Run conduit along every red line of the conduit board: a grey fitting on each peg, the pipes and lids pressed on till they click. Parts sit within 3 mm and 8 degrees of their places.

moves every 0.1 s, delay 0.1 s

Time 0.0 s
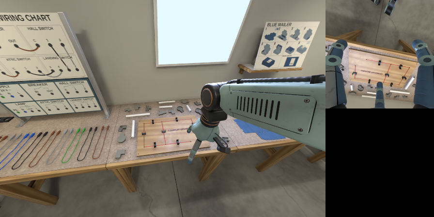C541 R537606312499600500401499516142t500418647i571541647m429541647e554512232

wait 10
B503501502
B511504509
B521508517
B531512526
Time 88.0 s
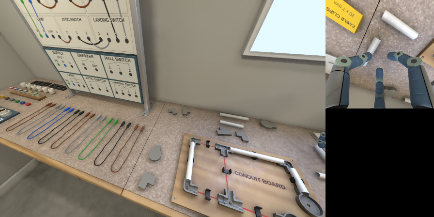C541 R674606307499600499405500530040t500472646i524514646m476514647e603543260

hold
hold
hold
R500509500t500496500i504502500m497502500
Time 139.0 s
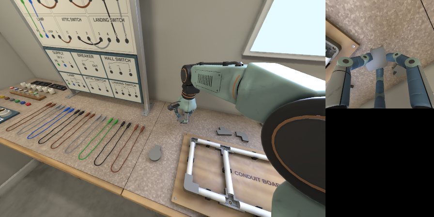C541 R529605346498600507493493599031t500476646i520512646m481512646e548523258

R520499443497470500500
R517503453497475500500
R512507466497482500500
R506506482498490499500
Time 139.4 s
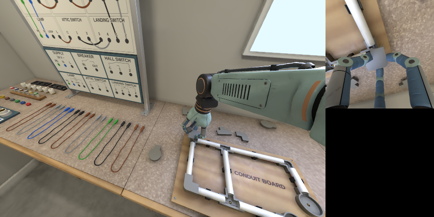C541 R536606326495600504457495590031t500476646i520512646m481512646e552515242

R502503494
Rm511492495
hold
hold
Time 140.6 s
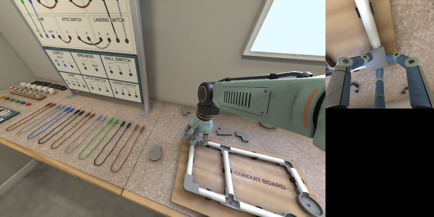C541 R536611324495600502456496590031t500476646i520512646m480511646e552516243

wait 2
R500500500t500506498i494496498m506496497
R500499500t500501500i499500500m501500500
R500497500t500498500i502501500m498501500
R500495501t500496500i503502500m497502500
R500489500t500494500i505503500m494503500
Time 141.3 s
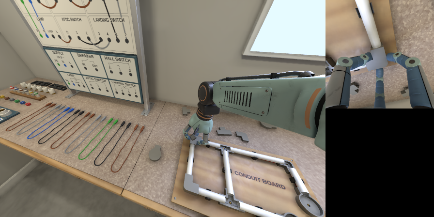C541 R536610324495600502456496589036t500473647i522513646m478513647e552516243

R501484498499500499500t500494500i505503500m494503500
R505490489495499496500t500497500i504502500m496502500
R509500482492499493500
R506508487494499494500t500501500
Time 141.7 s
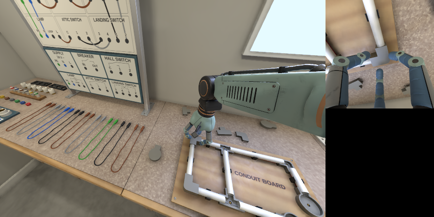C541 R539606320501600496455504589047t500468647i527516647m473515647e552515241

R502511495
R500512499
R501513499499500500500
R501517499m500501501
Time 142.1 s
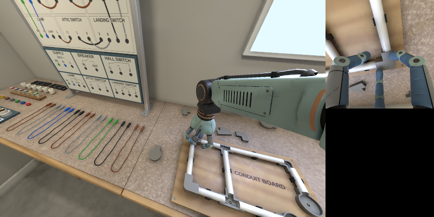C541 R539608319503600495454506589046t500469647i527515645m473515645e552515242

R501519499
R501519499i499501503
Rm500503504
R501519498i499502504
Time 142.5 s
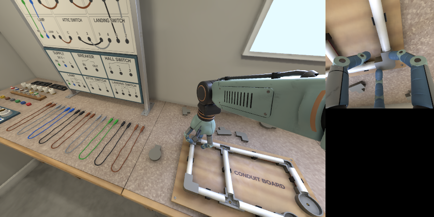C540 R539609320502600496454504589046t500469647i528514644m473513644e552515242

Ri499503505
R501518498m500504505
R501512499i499503505m500505505
R501506499i499503505
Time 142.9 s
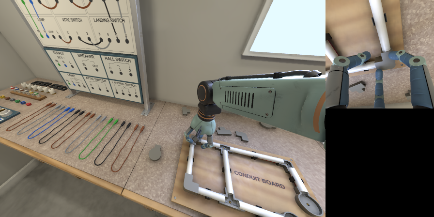C540 R539608319502600496454504589046t500469647i527515646m473514646e552515241

R500501499
R500497501497499499500m499504502
R500497511499490500500
R499498523500479501500i500500499m500500499
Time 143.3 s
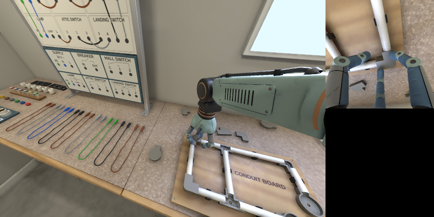C541 R539606320502600494449506586048t500469647i526517650m473518649e552516243

R499499534501468501500i500499498m500498498
R499500542502460501500i501498497m500497497
R498500546502456501500i501499498
R498500547503455501500
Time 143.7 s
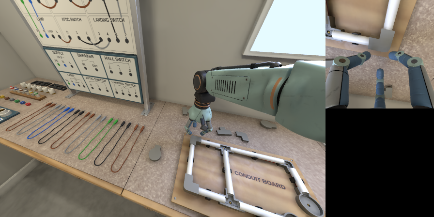C541 R539606338503600498410504544046t500469647i526515647m474516647e550521256

R499500547503455501500
R499499547503455500500
R498500547503456499500
R498500547503455499500
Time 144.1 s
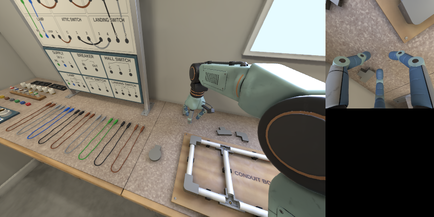C541 R538606358502600503402503478046t500469647i527516647m473515646e548531271

R499500546503455499500
R499499545504456498500
R499500538503464498500
R499500528502474498500
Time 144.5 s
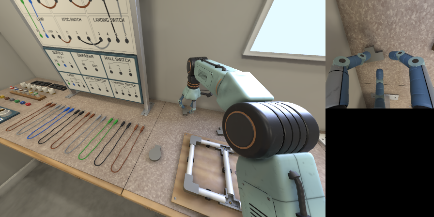C541 R537606377501600508434507425046t500469647i527516647m473515646e546546286

R499500515502485499500
hold
R500499500
hold
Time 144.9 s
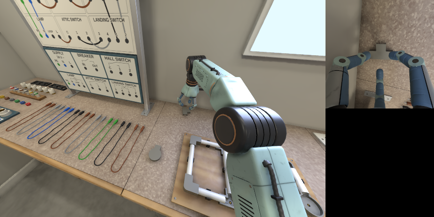C541 R537606381501600510445509417046t500469647i527516647m473515646e545550289

R500502500t500494500i505503500m495503500
R499509501499500500500t500493500i506503500m494504500
R499517501497500500500
R499524501495500500500
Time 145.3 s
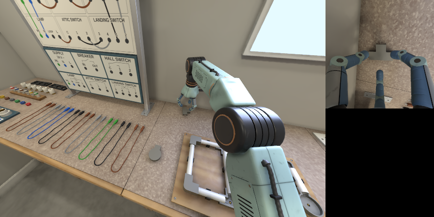C541 R537610381501600508445507417058t500463647i532518647m469518646e545552290

R499526501494499500500
R499521501495499501500
R500514501497500501500
hold
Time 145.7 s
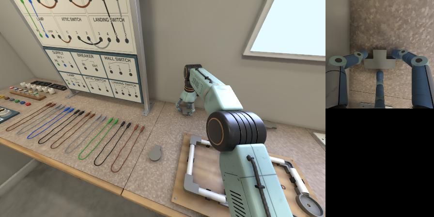C541 R536618381500600501445501416060t500462647i533519647m467519646e545560294

R500502500499500500500
R500502500
Ri501501500
Rt500506500i495498500m504497501
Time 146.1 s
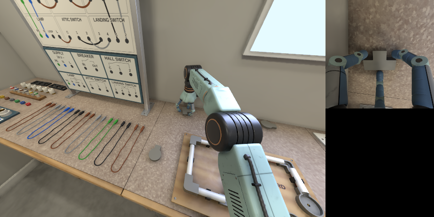C541 R536619381500600500445500416059t500462647i532518646m467519646e545561295

Rt500512500i490494500m510494501
Rt500512500
Rt500512500i490494500m511494500
Rt500506500i495498500m510494500
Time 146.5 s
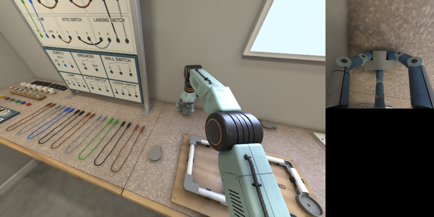C541 R536618381499600500445500416038t500475647i523513647m474515647e545561295

Rt500502500i495498500m502499500
Rt500503498i496498498m505497498
Rt500507497i492496497m510495496
Rt500511495i488493494m515491493
Ri488493494
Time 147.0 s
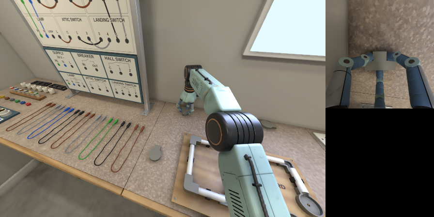C541 R536618381499600500445500416035t500477647i521512647m475514647e545560295

R501500500501501499500
R503488495504504499500m513492495
R505476487506509499500i488494495
R513472470506521500500t500509497i489495496m512493496
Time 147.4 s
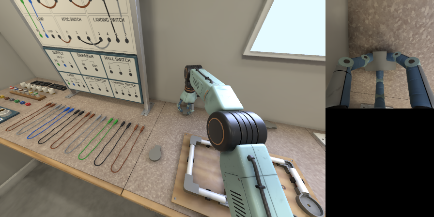C541 R537615380500600504442503419034t500477646i521511646m476514646e546551289

R520478455504533501500t500507498i492496497m510494497
R524486446501539503500i491495496m511493496
R525493444499542503500t500509497i489494495m513492495
R526497444497543503500t500510496i488494495m514491494
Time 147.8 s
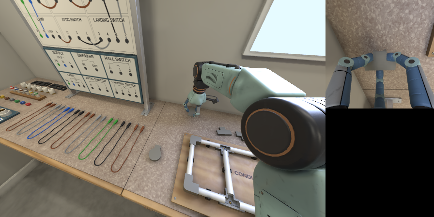C541 R546607361501600508410504458034t500477647i521511646m476514647e551528267

R526497444497542503500
R525497444497542502500
R525497444496542502500
R525498445496542502500
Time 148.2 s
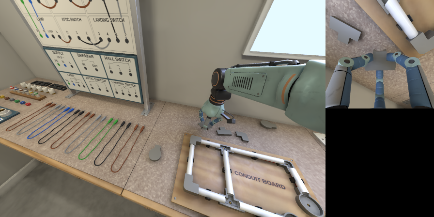C541 R557606336501600505402500521034t500477646i520511646m476514647e554517247

R525500446497542501500
R520504457497533500500
R514507469497524500500
R508506484498513500500
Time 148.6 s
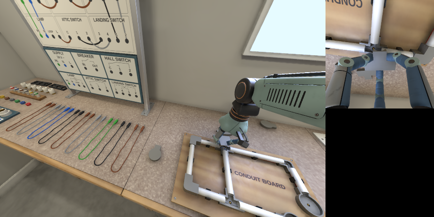C541 R567606315500600502428499569034t500477646i520511646m476514647e554513233

Rt500507498i492496497m510494497
hold
Rm510493496
R500501500t500507497
